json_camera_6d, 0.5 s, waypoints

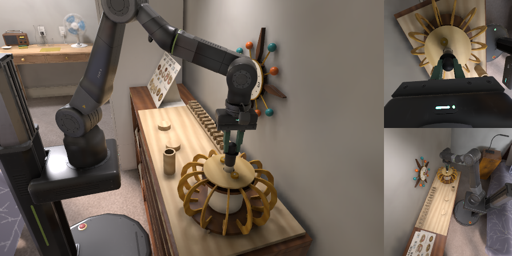R 120 59 725, -3 87 50, -99 2 -10, 25. Base. Camera 655, 4 -87 -49
{"arm": {"position": [0.120, 0.059, 0.725], "rotation": [0.101, 0.497, -0.862, -0.994, 0.021, -0.104], "gripper": 0.025}, "base": [0.000, 0.000, 0.000]}

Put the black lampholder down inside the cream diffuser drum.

{"arm": {"position": [0.121, 0.070, 0.731], "rotation": [0.101, 0.496, -0.862, -0.994, 0.022, -0.104], "gripper": 0.000}, "base": [0.000, 0.000, 0.000]}
